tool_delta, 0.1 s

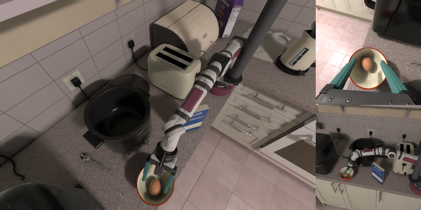R -17 605 60, -24 83 -51, -90 0 43, 76. Camera 726, -1 83 56, 100 1 0

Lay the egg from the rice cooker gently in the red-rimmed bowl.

R514500479500500500504
